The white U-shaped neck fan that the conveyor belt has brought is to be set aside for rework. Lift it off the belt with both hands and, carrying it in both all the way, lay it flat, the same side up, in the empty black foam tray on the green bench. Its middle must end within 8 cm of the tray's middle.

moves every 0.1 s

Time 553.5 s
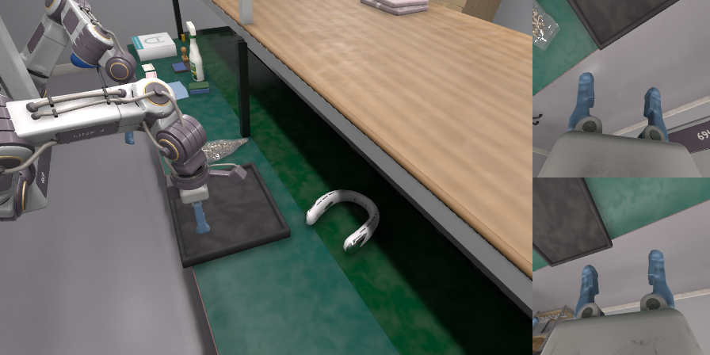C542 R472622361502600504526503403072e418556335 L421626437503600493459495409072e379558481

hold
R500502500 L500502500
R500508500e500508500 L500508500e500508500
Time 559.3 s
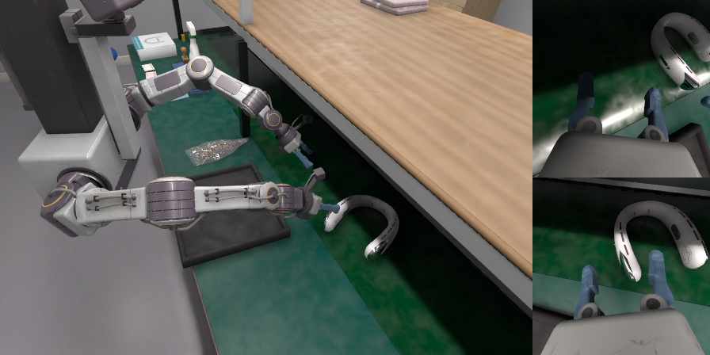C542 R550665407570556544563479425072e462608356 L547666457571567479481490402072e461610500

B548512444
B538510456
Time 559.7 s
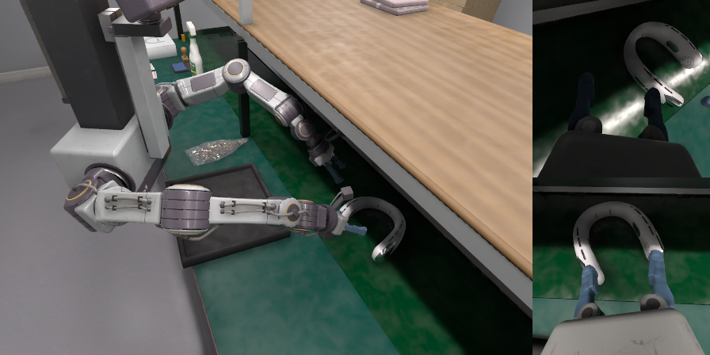C542 R563665390575556534553479418072e469608352 L567666440568567470468490406072e486610494

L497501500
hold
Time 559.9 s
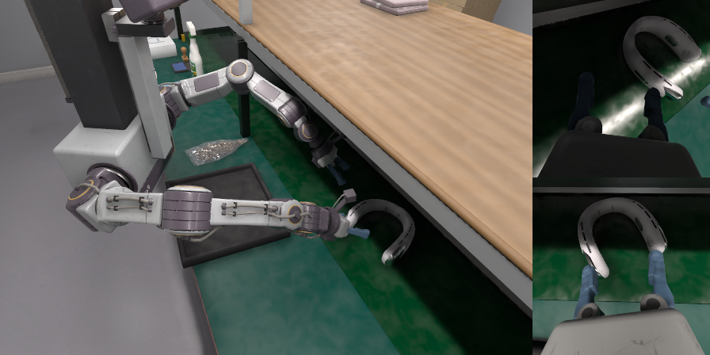C542 R563665389576556534552479417072e469608351 L567666439568567469467490406072e487610494

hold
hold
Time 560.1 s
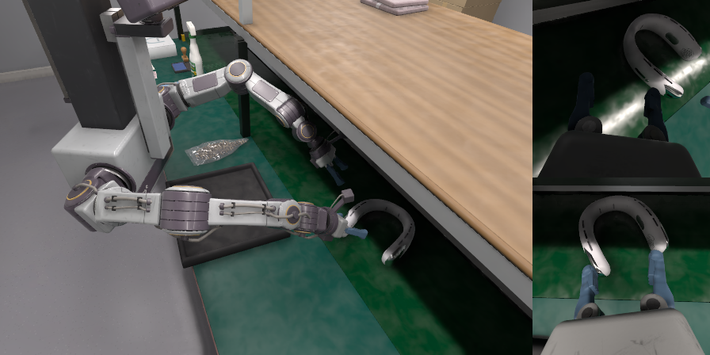C542 R562665389575556534552479417072e469608351 L566666440568567470468490406072e487610494

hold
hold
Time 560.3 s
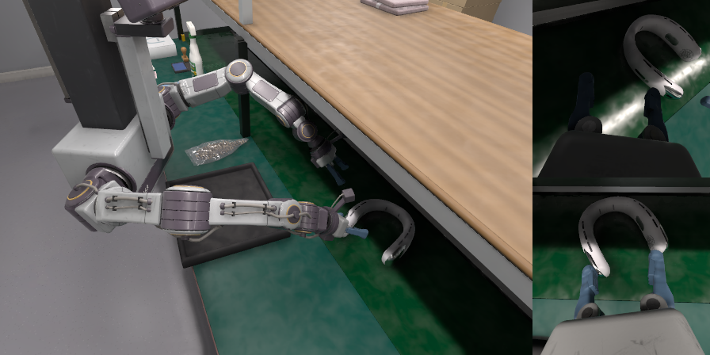C542 R562665389576556534552479417072e469608351 L567666440568567470468490406072e487610494

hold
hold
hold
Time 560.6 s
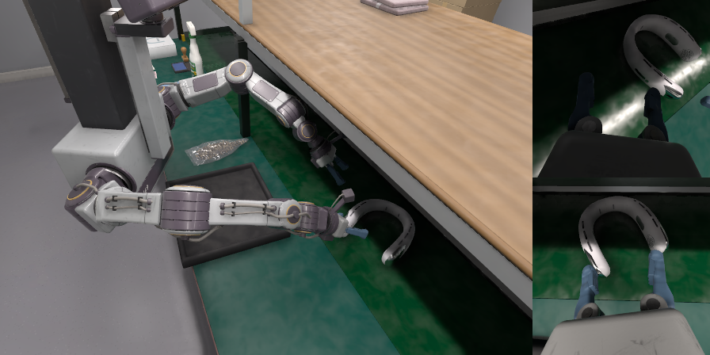C542 R562665389576556534552479417072e469608351 L567666440568567470468490406072e487610494

B501500492
B503501475
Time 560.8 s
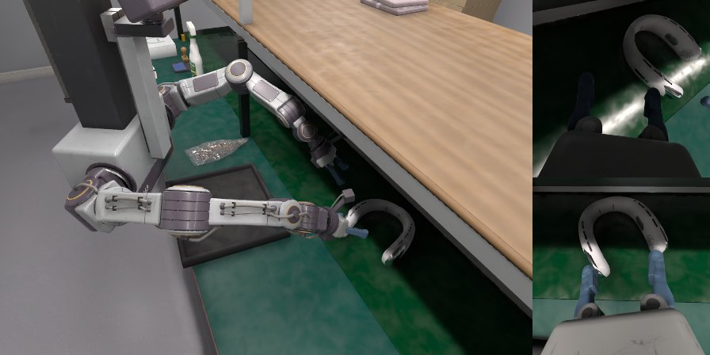C542 R562665389576556533552479417072e468608351 L567666439568567469467490406072e487610494

B505502457
B506502447
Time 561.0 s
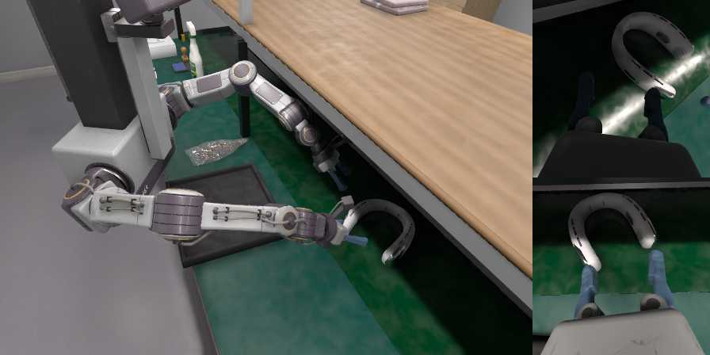C542 R560665380577556529547479414072e465608348 L568666430566567465462490408072e492610489

B506502447
B505501458
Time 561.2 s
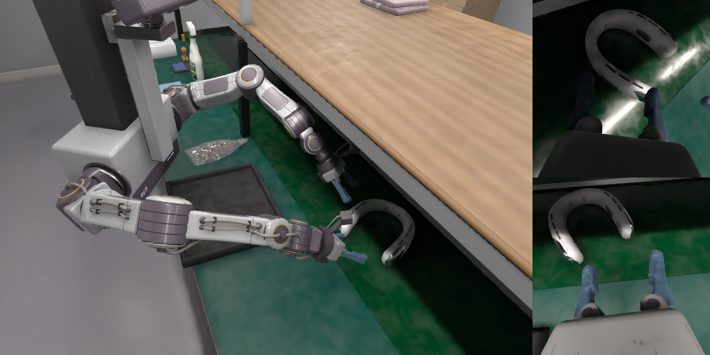C542 R557665368580556523540479411072e459608344 L569666418563567460455490411072e497610483

B503501476
hold
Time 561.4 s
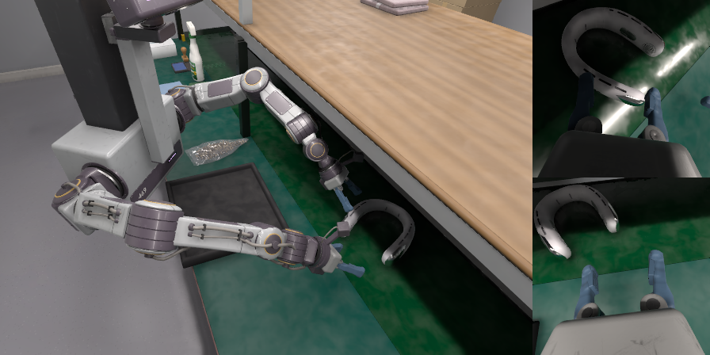C542 R555665362580556520537479409072e456608342 L569666411561567458451490413072e500610479

hold
hold
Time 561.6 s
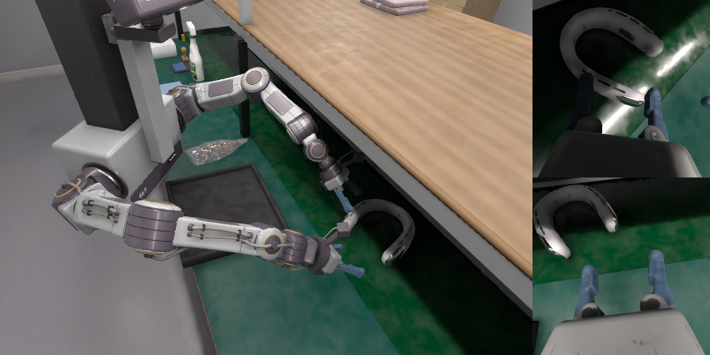C542 R555665363580556520537479409072e456608342 L569666411561567458451490413072e500610479

hold
hold
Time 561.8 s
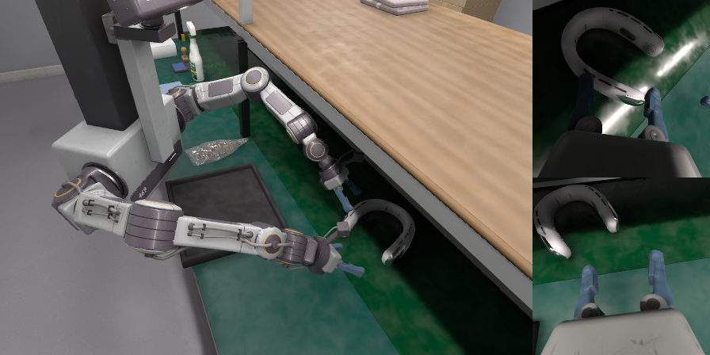C542 R555665363580556520537479409072e456608342 L569666411561567458451490413072e500610479

hold
hold
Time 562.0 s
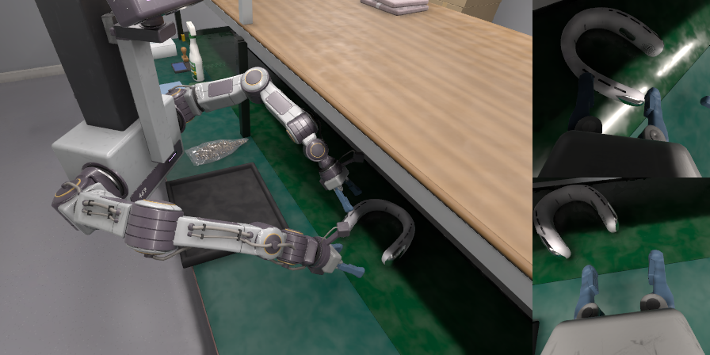C542 R555665363580556520537479409072e456608342 L569666411561567458451490413072e500610479

R501499511500499500492 L506499507499497499483
R502499523500497499500 L513497514498493499500
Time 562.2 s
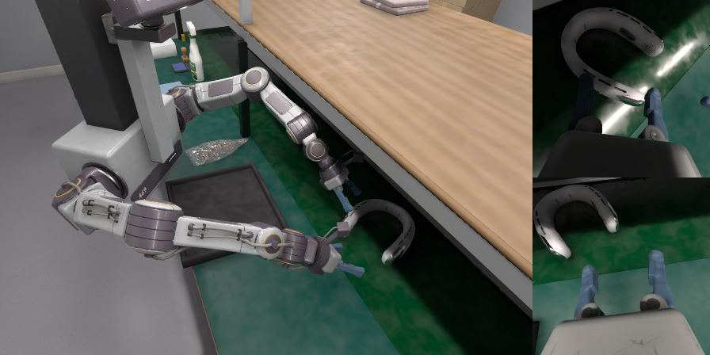C542 R555665363580556520537479409072e456608342 L569666411561567458451490413072e500610479

R503498541501495499500 L522497523496488498500
R504498554501493498500 L528497529495485497500
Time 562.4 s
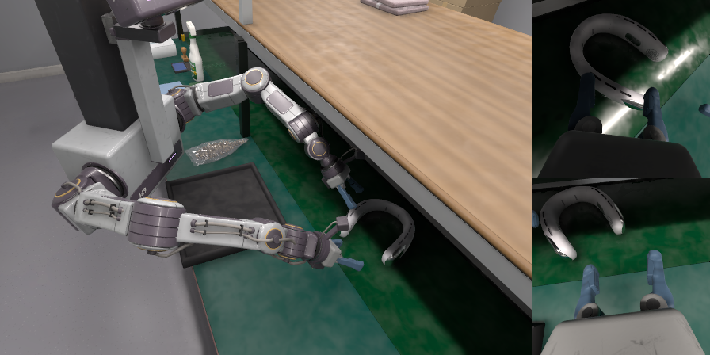C542 R556665368580556522539479410065e458608344 L572665415564566460456489411066e500611480

R505499563502491498500 L530501529495482496500
R506501567502490497500 L530504526494481496500
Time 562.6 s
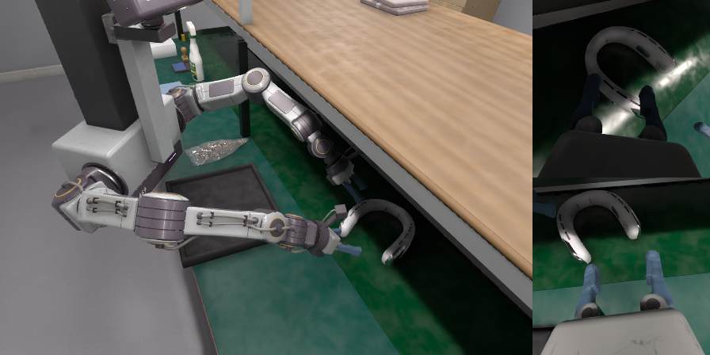C542 R557665378580555525542479412064e460608348 L577665419569563464464487407055e501612481

R508505569502487497500 L527509521494480495500
R511510567502486496500 L525513515494480495500
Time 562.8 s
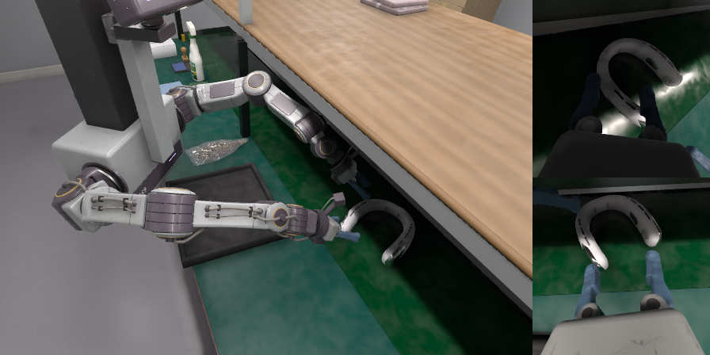C542 R558665389579553531548479414064e462610353 L582666423574561470475484405055e501614480

R516522557502485496500 L524521508495482496500
R519531544503486496500 L524529502496486497500
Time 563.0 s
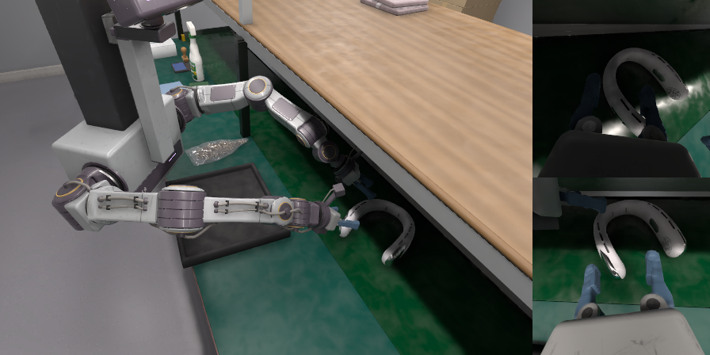C542 R560667399577551538554479418064e466615358 L586669425578558476485481403055e502618477

R520535529502490497500 L521532498497491498500
R517533517 L518530496
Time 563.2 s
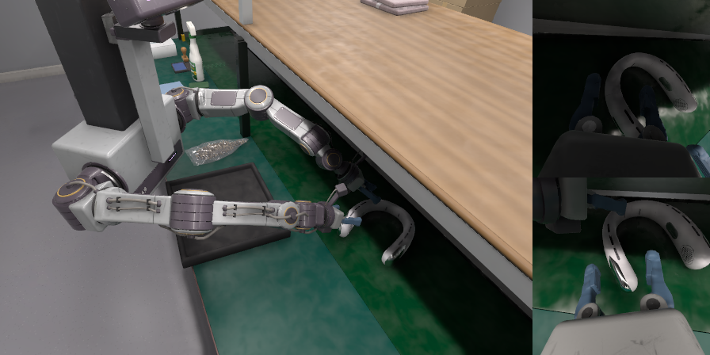C542 R564673405575550544559480422064e468623364 L590674425580557480490480403055e502623472

R513526510 L513524496
R509519505 L509517497
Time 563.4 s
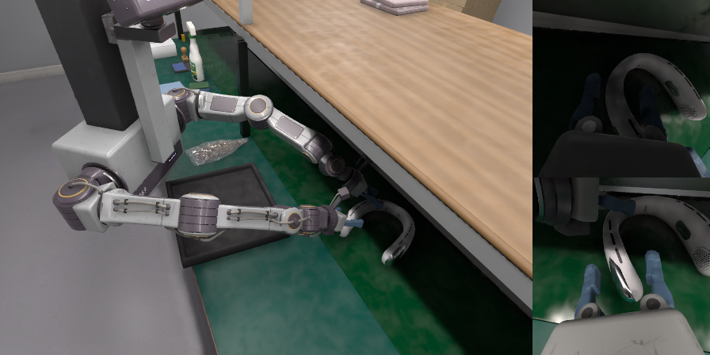C542 R566678407574549546561480423064e469630368 L592678425580556481492479403055e501628468

R506511502 L505510497
hold
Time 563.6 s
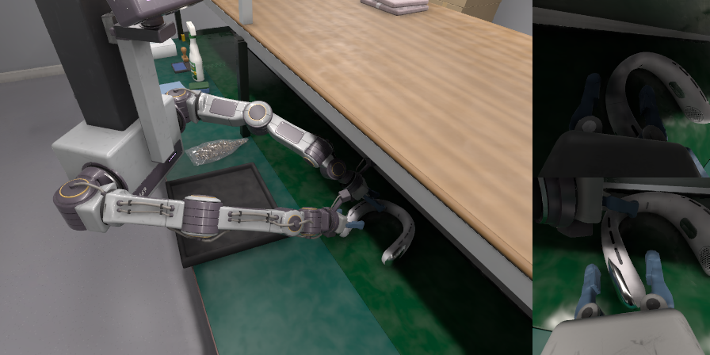C542 R567680408574549546561479423064e470634371 L593680424581556481492479403055e501631466

L501502499
R500501499500500500500
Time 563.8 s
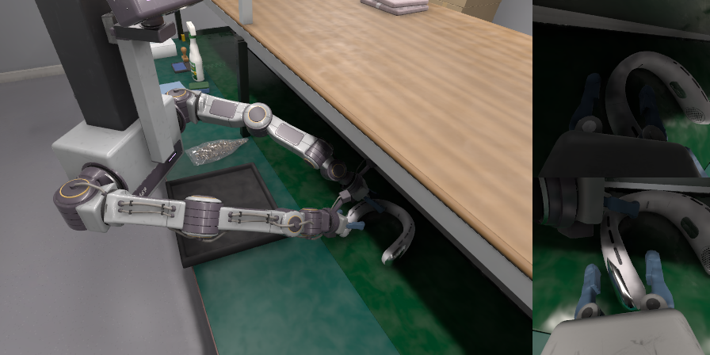C542 R568681408574549546561479423064e470634371 L593681424581556481492479403055e501632465

R500500500
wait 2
R500500500500500500460 L500500500500500500460
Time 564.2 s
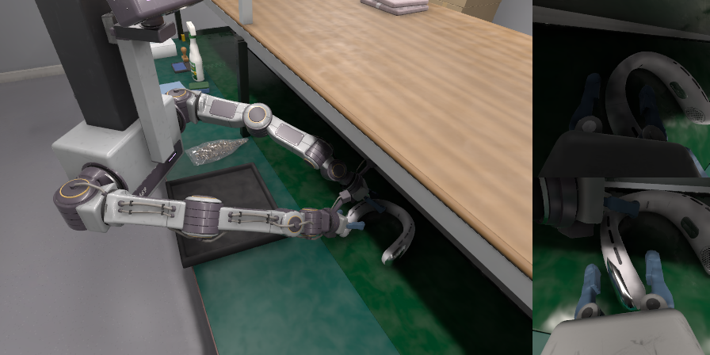C542 R568681408574549546561479423064e470635371 L594681424581556481492479403055e501632465

R500500500500500500460 L500500500500500500460
R500500500500500500460 L500500500500500500460
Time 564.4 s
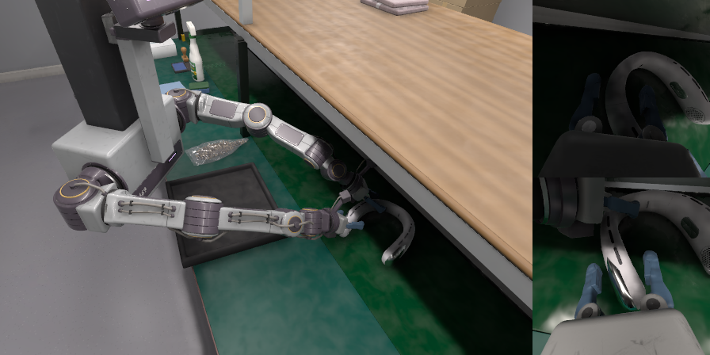C542 R568681408574549546561479423055e470635371 L594681424581556481492479403055e501632465

R500500500500500500460
R500500500500500500460
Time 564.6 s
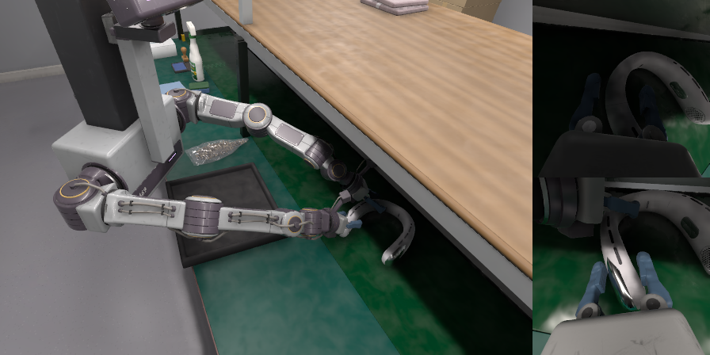C542 R568681408574549546561479423040e470635371 L594681424581556481492479403055e501632465

R500500500500500500460
R500500499500500500490
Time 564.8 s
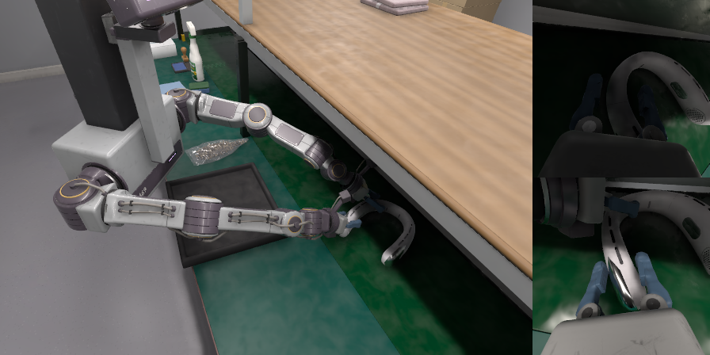C542 R568681408574549546561479424039e470635371 L594681424581556481492479403047e501632465

R500500499500500500490 L500500500500500500460
R500500499500500500490 L500500500500500500460
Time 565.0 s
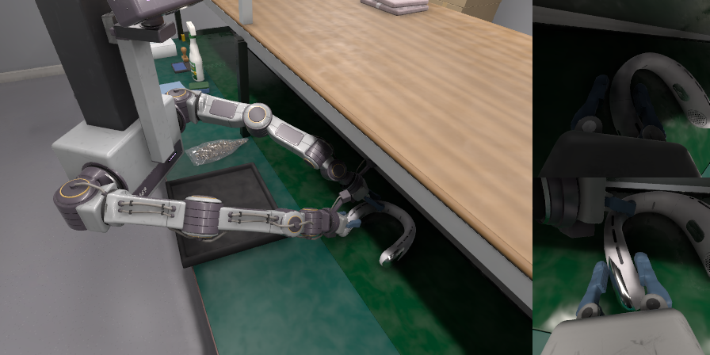C542 R568681408574549547562480424037e470634371 L594681424581556481492479403031e501632465

R501500499500501500490 L500500500500500500465
R501500499500501499490
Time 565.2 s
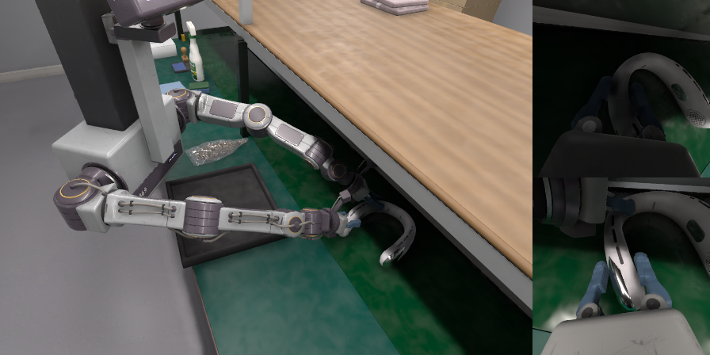C542 R568681408574549547562480424036e470635371 L594681424581556481492479403023e500632465

R501500499500501499490
hold
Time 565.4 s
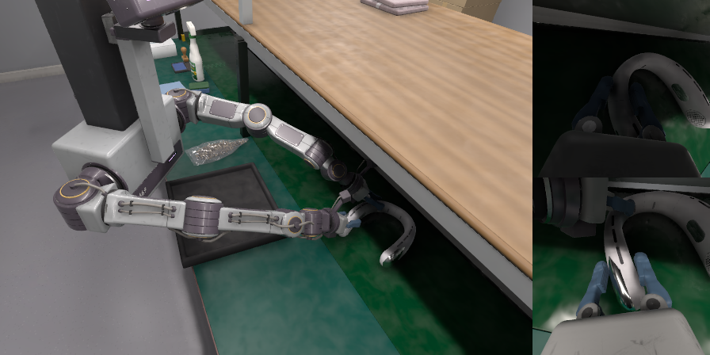C542 R568681408574549547562479424036e470635371 L594681424581556481492479403023e500632464

hold
R501497499 L500497502
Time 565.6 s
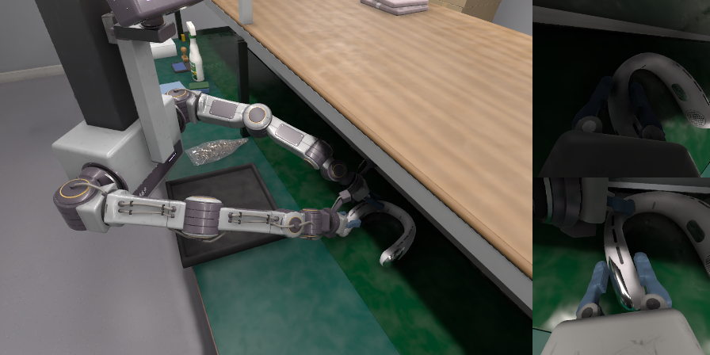C542 R568681408574549547562479424036e470635371 L594681424581556481492479403022e500632464

R501490499 L500491502
R501478498 L500479502
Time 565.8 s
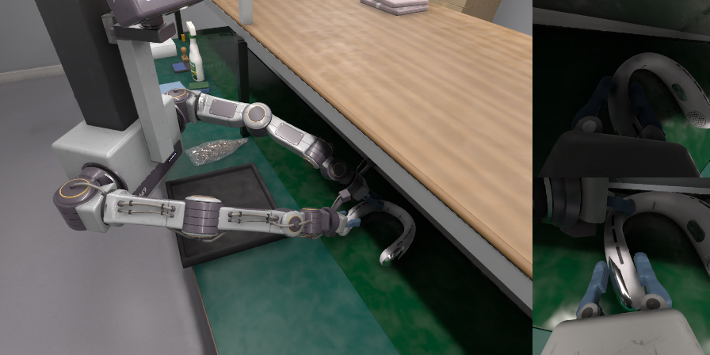C542 R567680409574549547562479424036e470634371 L593679424581556481492479403022e500631465

R501464498 L500465501
R502457497 L501458500
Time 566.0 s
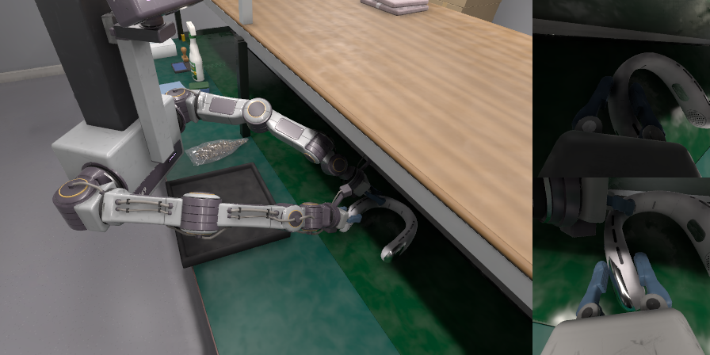C542 R567674408574549547562479424036e470630370 L593674424581556482492479402022e501628466

R502456497 L501458501
R501466498 L500467501
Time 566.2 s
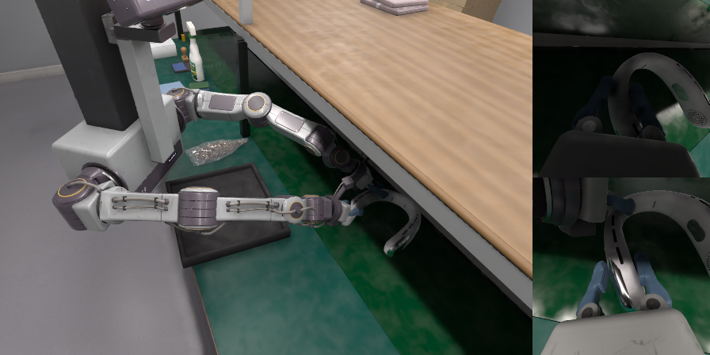C542 R567667408574549547562479424036e469625368 L593667424581556481492479403022e501624466

R501479498 L500480501
hold
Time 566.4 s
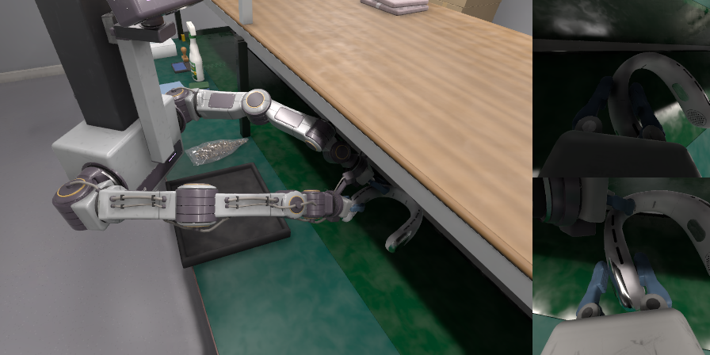C542 R567664408573549547562479424036e469622368 L593664424581556482492479402022e501621467

hold
hold
hold
